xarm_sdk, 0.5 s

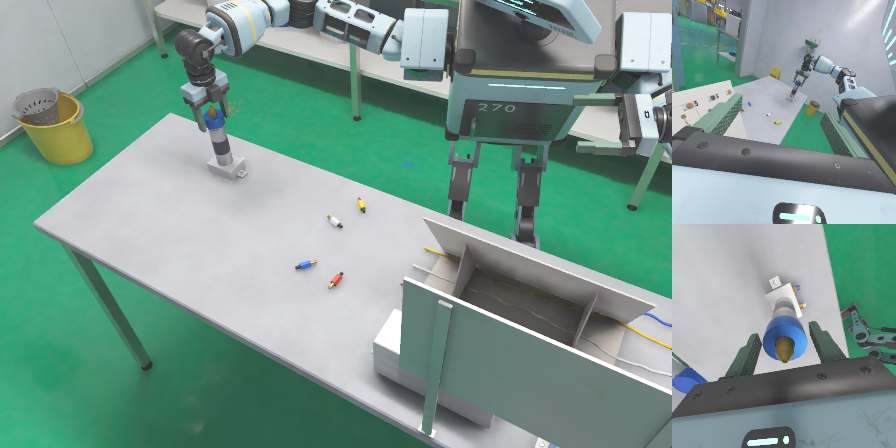R 234 -772 176, 1 0 -100, -84 54 0, 67. L 431 70 381, -1 -100 -7, -99 0 14, 110. Camera 1354 -200 1073, -66 -16 -74, -17 98 -6
right.set_servo_cartesian([234.2, -771.7, 175.9, -179.8, 0.4, -122.5])
right.set_gripper_position(519)
left.set_servo_cartesian([430.6, 69.9, 381.4, 116.8, -81.1, -27.2])
left.set_gripper_position(850)

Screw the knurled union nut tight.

right.set_servo_cartesian([233.6, -771.5, 176.3, -179.2, 0.0, -55.7])
left.set_servo_cartesian([430.4, 69.9, 381.4, 116.8, -81.1, -27.2])
